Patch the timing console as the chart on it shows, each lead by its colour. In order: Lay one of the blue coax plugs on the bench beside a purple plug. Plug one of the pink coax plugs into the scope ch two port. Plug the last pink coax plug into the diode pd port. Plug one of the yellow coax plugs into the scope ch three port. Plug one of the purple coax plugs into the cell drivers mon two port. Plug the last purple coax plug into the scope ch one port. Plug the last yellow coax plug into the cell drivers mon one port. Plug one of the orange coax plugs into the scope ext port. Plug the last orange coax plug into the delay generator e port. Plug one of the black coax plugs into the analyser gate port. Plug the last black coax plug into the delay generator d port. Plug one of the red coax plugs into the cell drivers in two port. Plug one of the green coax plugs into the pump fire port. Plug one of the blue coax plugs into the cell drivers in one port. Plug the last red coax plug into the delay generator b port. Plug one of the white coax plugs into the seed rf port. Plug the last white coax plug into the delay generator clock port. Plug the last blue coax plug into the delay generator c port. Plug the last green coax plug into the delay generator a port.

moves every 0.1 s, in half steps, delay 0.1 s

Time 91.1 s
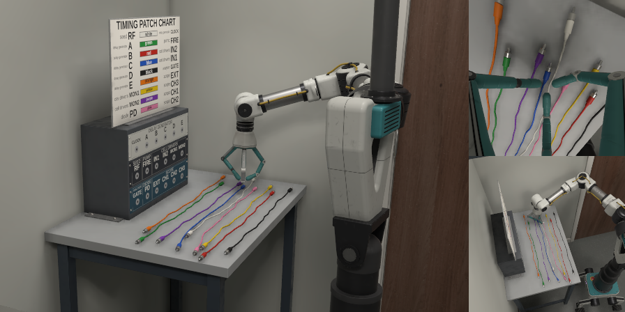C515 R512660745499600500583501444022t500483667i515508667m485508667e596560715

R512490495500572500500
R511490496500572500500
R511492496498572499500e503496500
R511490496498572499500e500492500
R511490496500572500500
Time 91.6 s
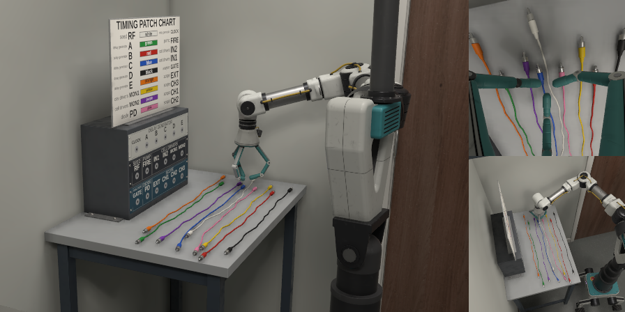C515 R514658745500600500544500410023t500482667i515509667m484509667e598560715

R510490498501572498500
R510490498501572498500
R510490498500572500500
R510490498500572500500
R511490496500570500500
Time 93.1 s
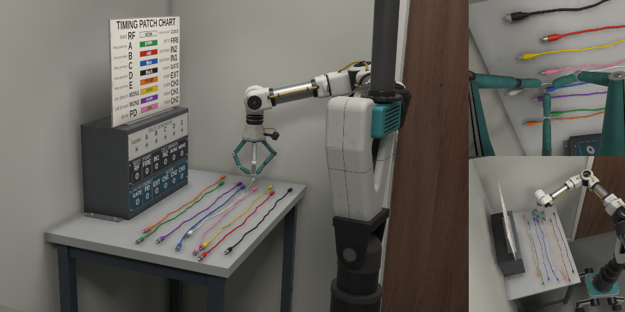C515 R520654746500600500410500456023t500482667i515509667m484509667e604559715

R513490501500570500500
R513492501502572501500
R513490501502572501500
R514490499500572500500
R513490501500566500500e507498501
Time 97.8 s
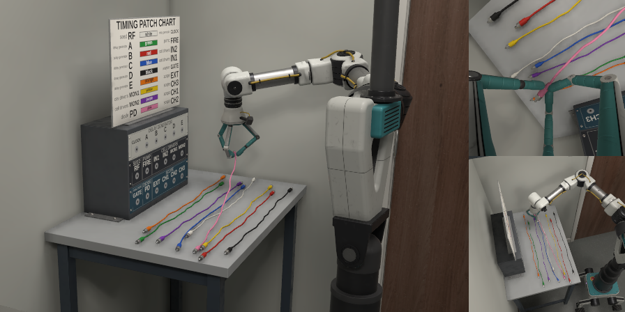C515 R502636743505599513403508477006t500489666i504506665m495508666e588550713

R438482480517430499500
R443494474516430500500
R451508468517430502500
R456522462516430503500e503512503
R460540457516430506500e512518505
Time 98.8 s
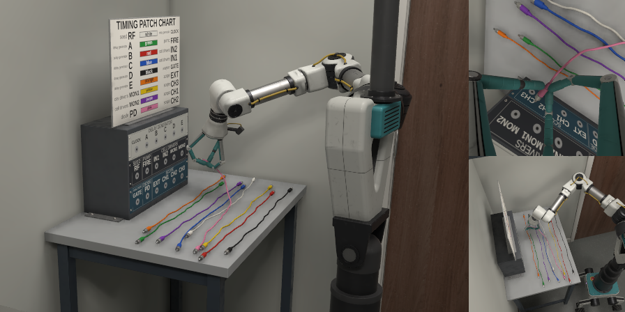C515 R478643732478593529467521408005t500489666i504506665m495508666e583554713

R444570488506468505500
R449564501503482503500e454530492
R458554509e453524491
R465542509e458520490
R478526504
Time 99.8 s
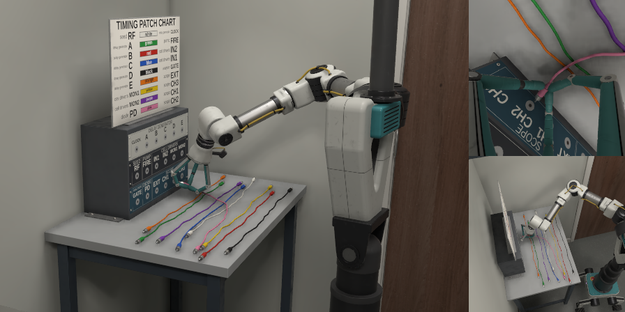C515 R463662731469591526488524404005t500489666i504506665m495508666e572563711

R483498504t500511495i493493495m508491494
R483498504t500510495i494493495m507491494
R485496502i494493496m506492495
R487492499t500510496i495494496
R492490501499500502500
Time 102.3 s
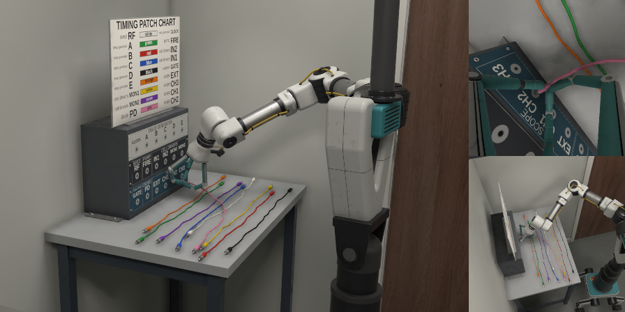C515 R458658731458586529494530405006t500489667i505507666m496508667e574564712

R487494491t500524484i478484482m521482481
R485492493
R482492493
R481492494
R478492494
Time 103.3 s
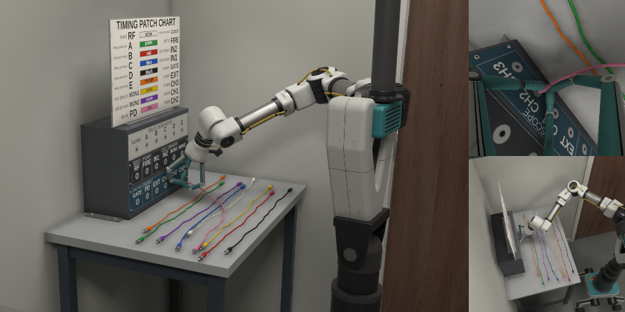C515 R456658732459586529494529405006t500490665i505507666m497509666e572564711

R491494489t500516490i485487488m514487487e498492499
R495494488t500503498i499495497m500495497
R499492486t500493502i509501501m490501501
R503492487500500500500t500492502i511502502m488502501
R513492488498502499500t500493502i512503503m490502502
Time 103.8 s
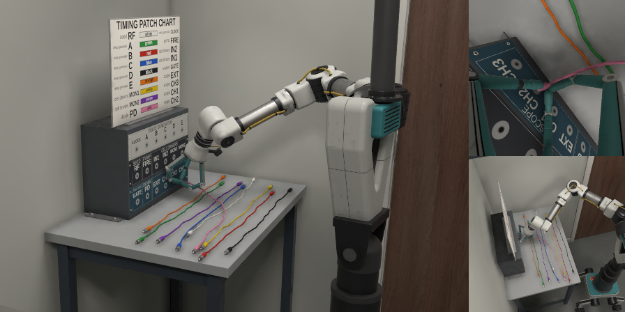C515 R456657730458586529494530405012t500485666i509507666m492507666e572563711

R522484487496508499500i505502501m492501502
R529472482491512498500t500500501i501500500m494500502
R535456478484518494500t500501500i499500500m499500501
R542442470477520490500m501500500
R544434453475514486500i499500500
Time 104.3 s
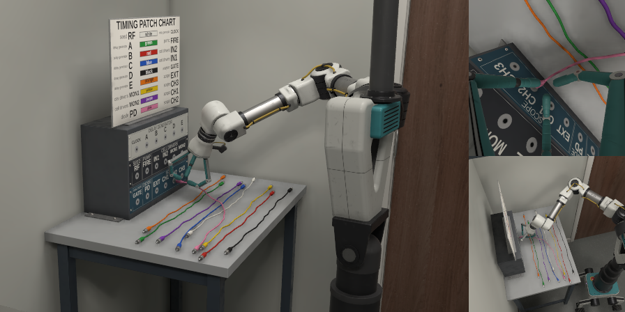C515 R461652727461588527487524404025t500481668i517509668m483509668e576561712

R545438430475502483500
R539450401480484483500e516464500
R533464377486466483500e507468498
R523478358492452485500e493478496
R518488349495444485500e481484494
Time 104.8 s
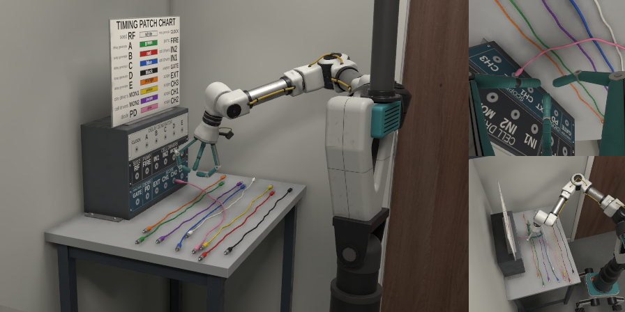C515 R470643709470595512496511401024t500481668i516509668m484509668e580553713

R512492343496438486500e464486490
R512496343498438485500e455486487
R510498342499438486500e444484483
R513502342500438484500e436484479
R515506343502438486500
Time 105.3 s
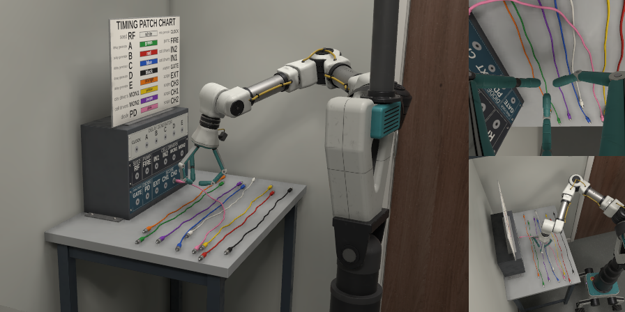C515 R473642676478598499540508408024t500481668i516509668m484509668e572549710

R518512343502438486500
R518518343503438487500
R518520343506438487500e403498453
R518522346508438488500e398496443
R515522349506440490500e398494435
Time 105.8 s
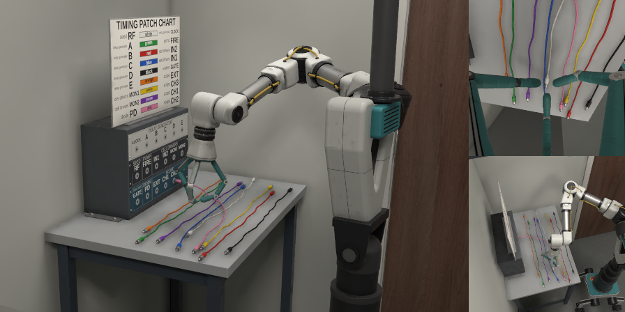C515 R477645643490599495576504435024t500481668i516509668m484509668e554548703

R516522357506444490500e403500432
R514520369508448491500
R514516377508452494500
R513516387507456495500
R509510420504468495500
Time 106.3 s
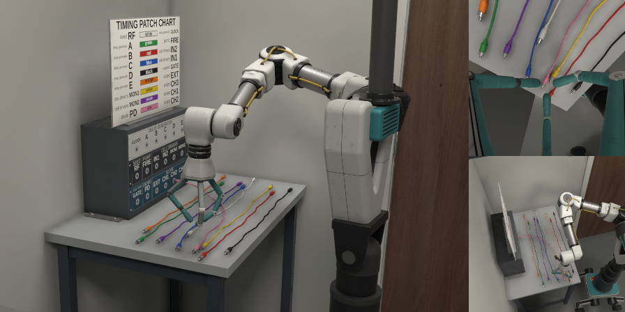C515 R480650615498600499595501470024t500481668i516509668m484509668e533547688

hold
hold
hold
R501498498
hold
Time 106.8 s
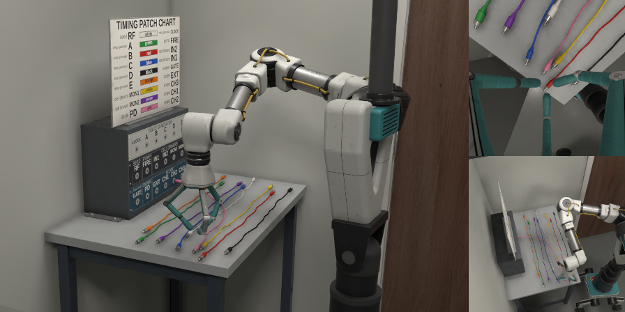C515 R481651608500600500598500481024t500481668i516509668m484509668e526548681

R498512499502502501500
R495534506502504501500
R491554511
R491564513500506500500
R492556512
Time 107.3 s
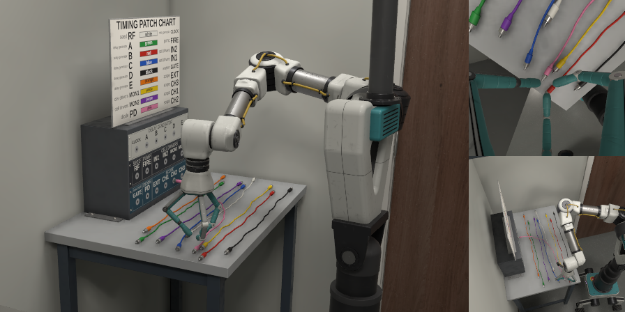C515 R480657609500600500598500479024t500481668i516509668m484509668e526551681

R498544511
R501528511
R502518513
R504512514
R504508514
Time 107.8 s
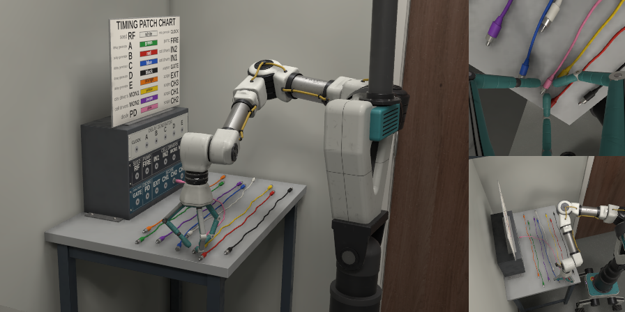C515 R479665612500600500597500477024t500481668i516509667m484509668e526557683

R502506513
R496506510
R491506508i503501503
R486506507
R486506504i504502505
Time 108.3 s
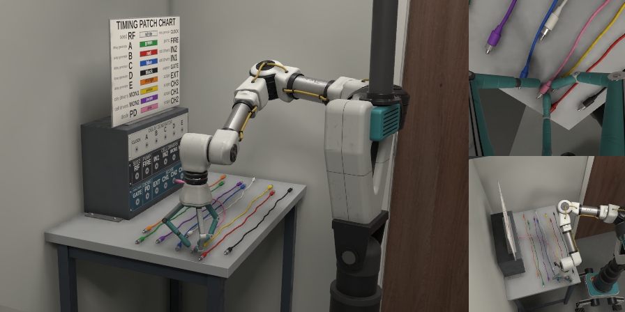C515 R478666615500600500597500477022t500481668i514507665m484509668e527558684

R490506499i501501502
R495504496i500500499
hold
hold
hold
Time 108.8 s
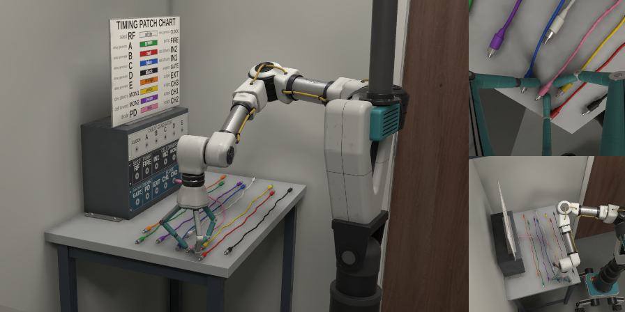C515 R477668615500600500597500477024t500481668i516509667m484509668e527559684

R501498498
hold
R501498498500502500500e502494501
R501498498500510500500
R503498497500518500500
R503498497502524501500
R503498497502524501500
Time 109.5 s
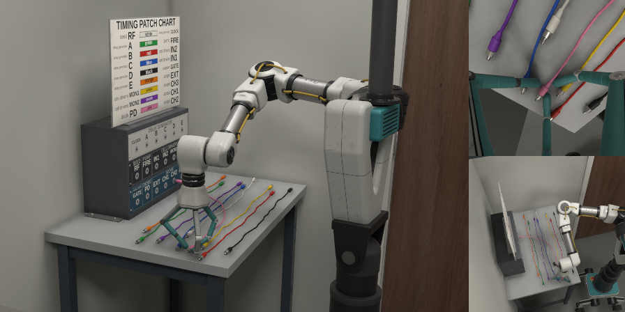C515 R477668615500600500596500471024t500481668i516509667m484509668e527558684

R503500497500518500500
hold
hold
hold
Rt500501500i499500501
hold
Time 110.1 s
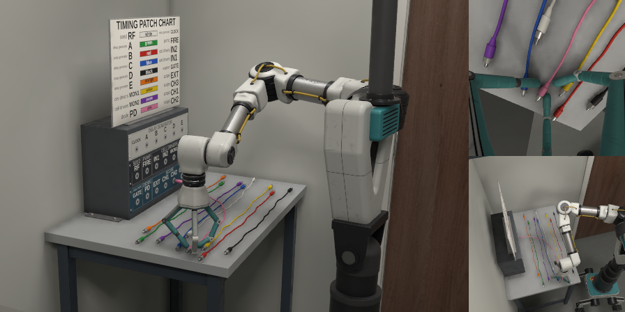C515 R477668615500600500592500462024t500481668i516509667m484509668e527559684

Rt500505500i496498500m505497500
Rt500505500i495498500
Rt500505500i495498500m505497500
Rt500501500i496497500m500500499
Rt500499500i495497500
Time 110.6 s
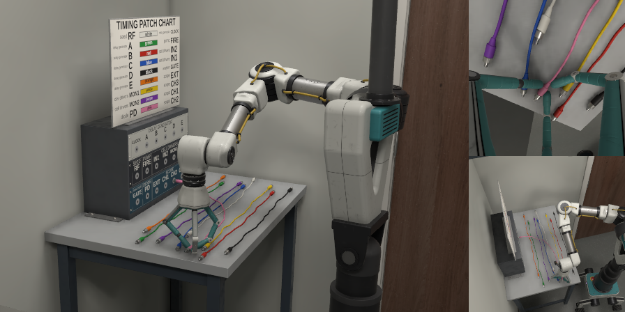C515 R477668615500600500592500462015t500486668i512507668m488507668e527559684

Rt500503498i497498497m504497497
Rt500507496i495496495m508495496
Rt500510495i493495494m511494495
hold
hold
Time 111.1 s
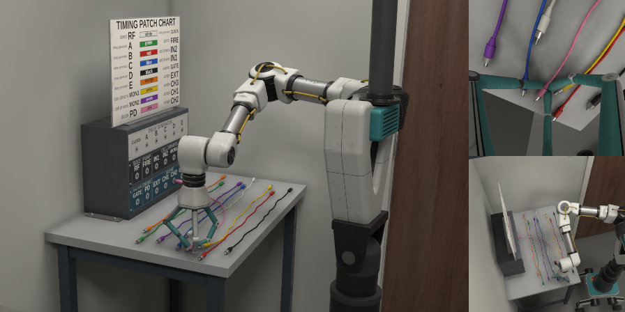C515 R477668615500600500592500462008t500487667i506505665m493507666e527559684

Rt500509496i495495497m505493497
hold
hold
hold
hold
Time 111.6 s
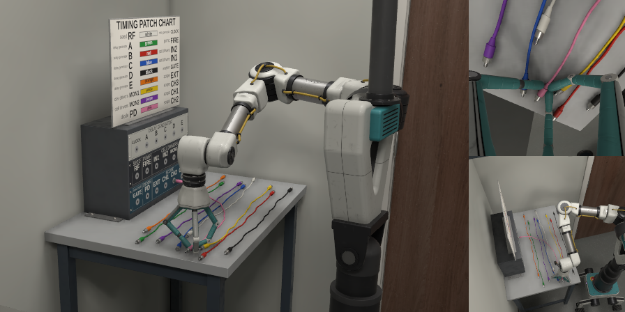C515 R477668615500600500593500462006t500488666i505505666m495507666e527559684

hold
R501484498502502501500t500512494i491493494m508491493
R501468498500504503500t500513493i490492493m509490492
R499444504499510504500m510490492
R495426514496518505500
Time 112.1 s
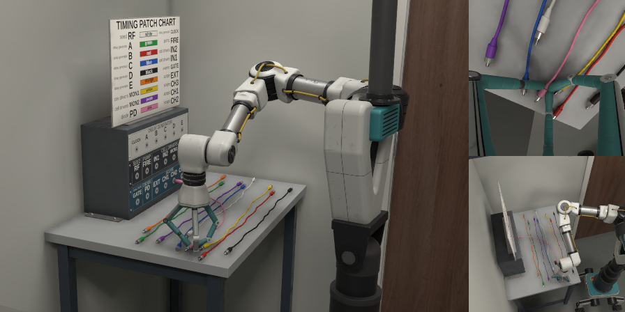C515 R477666615499600500592501461005t500489666i505505666m495507666e527558684

R488408538496528507500
R483398559495536509500e561444545
R477390581495544512500e576442553
R472390593495550514500e582446552
R472400603496554517500e584456549
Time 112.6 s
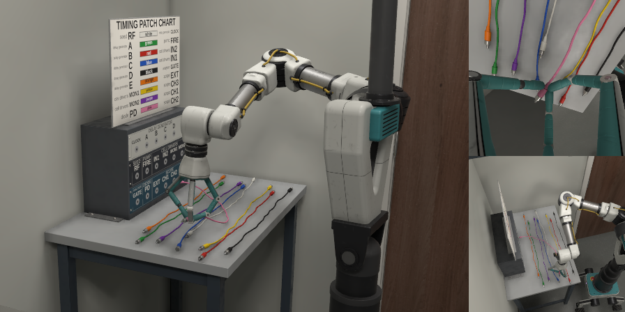C515 R474648624493600498582504443005t500489666i505506666m495508666e537548692

R468418610497556519500
R465446616500558518500
R463470622501560520500
R465496623503562521500
R466518624506562521500
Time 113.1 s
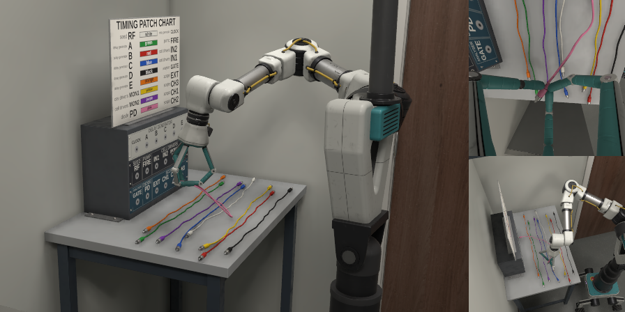C515 R467633648480598501552512415005t500489666i505506666m495508666e553542701

R470542620507560519500e533532523
R472560614508558518500
R469572606510554516500
R467574596508548515500
R463572582508538512500
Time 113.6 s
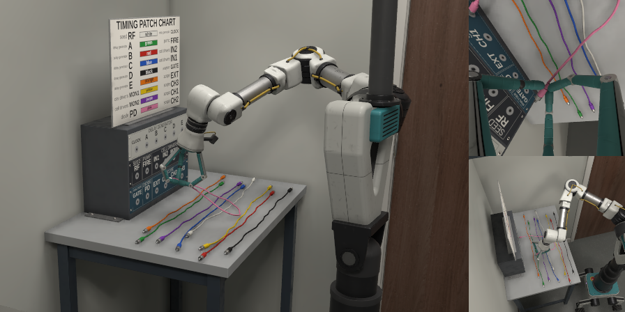C515 R459641675470594516509520402005t500489666i505506666m495508666e559549705

R461570566508528509500
R459564547506516505500
R458560530503508503500
R463552518
R468542512
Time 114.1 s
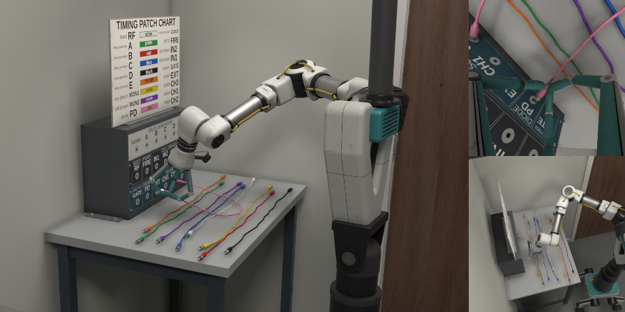C515 R451656689469592526489523403005t500489666i505506666m495508666e553559704

R479524506e482512490
hold
hold
hold
R501498498502500501500
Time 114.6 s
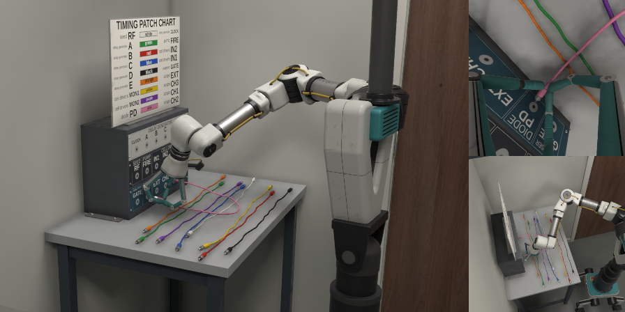C515 R446662691469591526489524404005t500489666i505506666m495508666e549562702

hold
hold
hold
R495498496t500511494i492492494m508490493
R488498495498502499500t500511495i492493495m507491494
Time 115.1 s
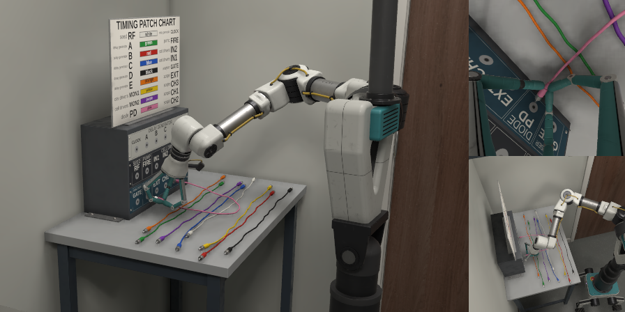C515 R446662691469591527488524404005t500489666i505506666m495508666e549562702

R484500494t500510495i493493495
R482498493m506491495
R486498495t500509496i494494496m506492495
R487494497
R490492499
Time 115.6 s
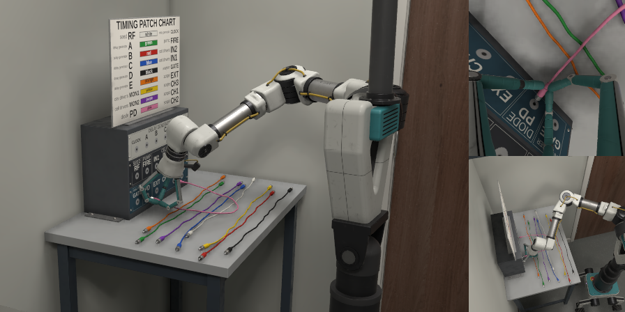C515 R443662691470592526488523404006t500489666i505506666m495508666e547563700

R492490501
R496488502500500503500
R497484503
R499482502500500506500
R497480497502500504500
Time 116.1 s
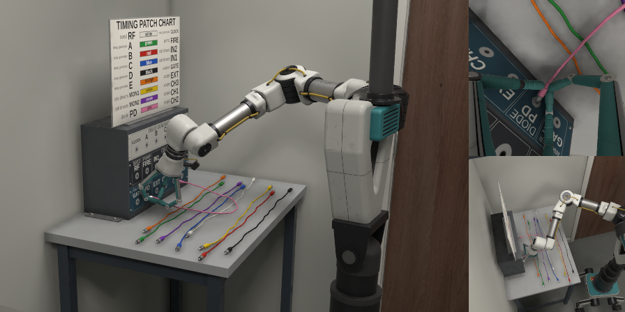C515 R443661691468591526488523404006t500489666i505505666m496508666e547563701

R495482493503498505500
R493482486503494503500
R492486485506490502500
R490490484507488501500
R491494486509488505500
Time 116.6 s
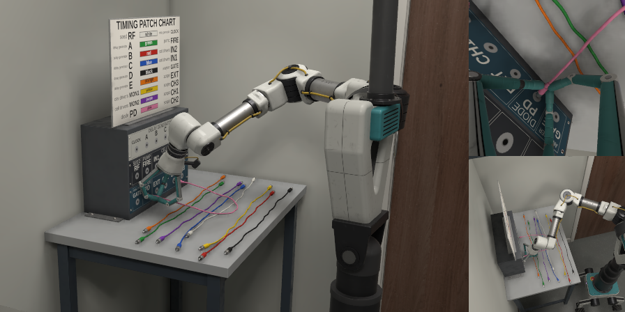C515 R442658690465590527490525404006t500488667i506505666m497508666e548562701

R491494486508492507500
R492494491505494507500
hold
hold
hold
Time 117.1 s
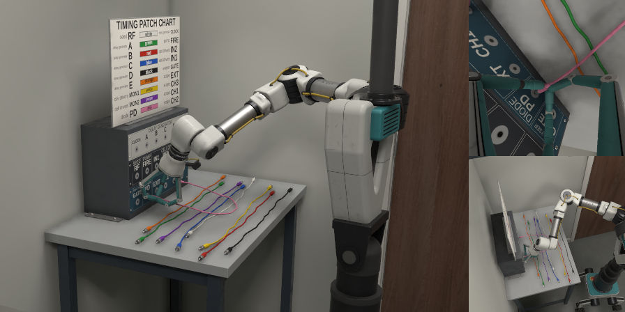C515 R441658689461587528494528404006t500488667i505506666m496508667e549563702

R491494495t500512494i492492493m507491493
R490492494t500518489i484487487m515486487
R487490494t500523484i478484481m521483481
R484490494
R481490494t500523484m521482481
R480490496
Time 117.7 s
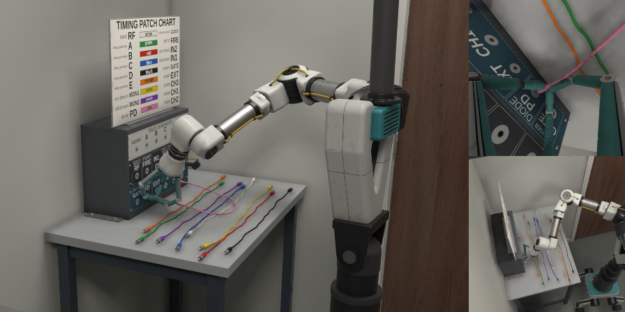C515 R441658689461588528493528404006t500489666i505507666m497508666e548563701

R477490496502498501500
R476490497
hold
hold
hold
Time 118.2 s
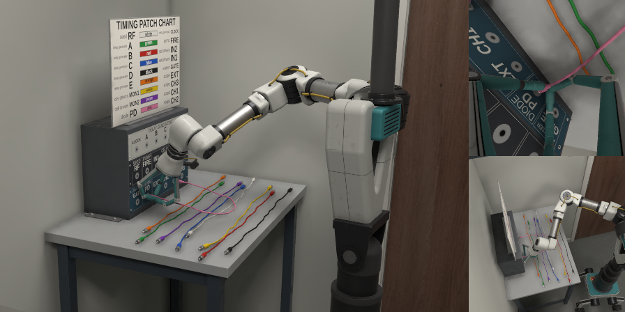C515 R440658689461587529493528404006t500490665i506507666m497508666e547563701

Rt500522486
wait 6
R487492494m520483481
R491492492t500516491i484487487m514487487
R494492492t500503498i498495496m500496496
R498492490t500494502i509501501m489502501
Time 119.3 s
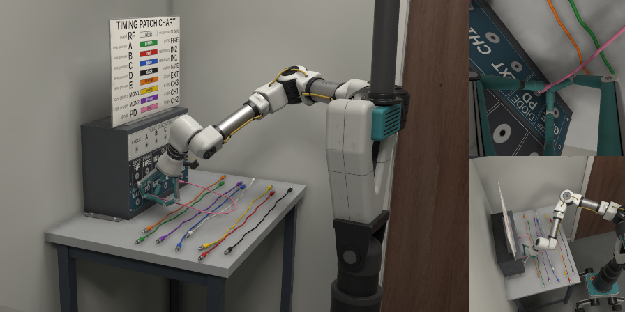C515 R440658689460587529493528404006t500490665i506507666m497508666e547563701

R502490489t500492503i511502502m488502502
R512490486498502499500t500493503i512503503m488502502
R520482486497506500500t500495502i505502502m489500503
R527472484492512501500t500499500i500501500m492500502e518484510
R536456481486520498500t500501499m495500501e522472511
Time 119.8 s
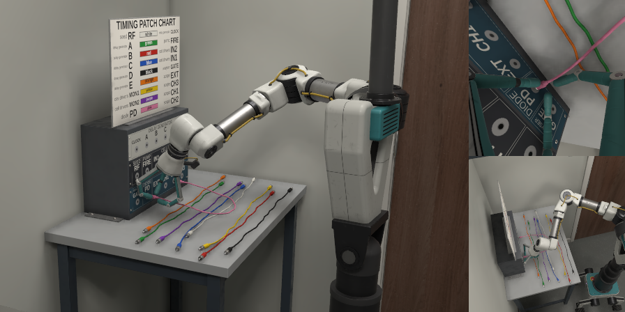C515 R440656687460587528493528404025t500480668i518510668m485509667e549562702

R545442481480526493500t500502499i498499499m501500499e526464512
R559436493475534489500i499499500e537460516
R574438509473542485500m503500500e547462519
R593452539476552487500e561470527
R605466562482558487500e573478529
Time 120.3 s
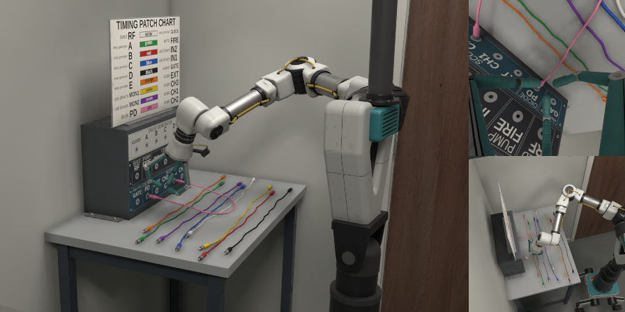C515 R451646685469592523474515404024t500482667i516509668m483509667e555555705

R610480580486562488500e582488531
R610490590488564489500e581498528
R609496595488566489500e581502526
R607496599488566492500e584504523
R609496597488568492500e588506521
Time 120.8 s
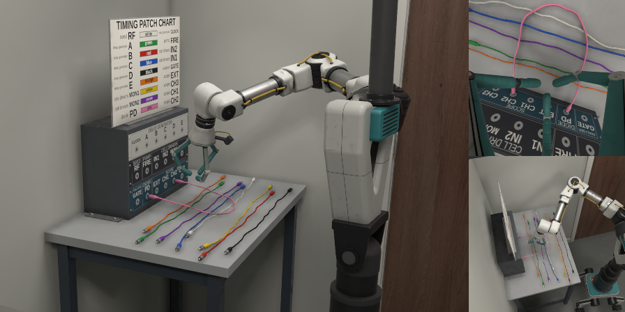C515 R475642702486597521436508423024t500482667i516509668m484509668e572553711

R612498597488566495500e593508518
R613498596487566497500e596510515
R616500596487566497500e594512511
R617504597486568498500e593514506
R617512597487566499500
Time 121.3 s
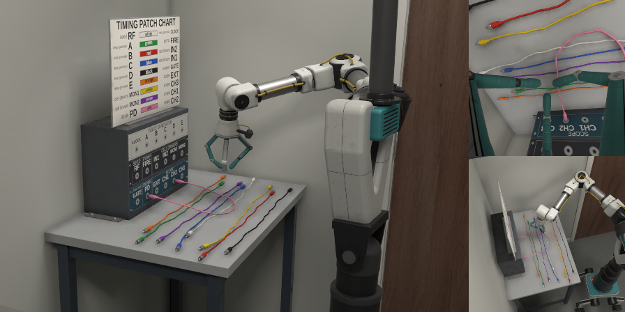C515 R499642722498599515408504461023t500482667i516509668m484509668e591554714

R614520594487566499500
R611526592487562502500
R605528586489560504500
R599528581490556505500
R592526574492552503500
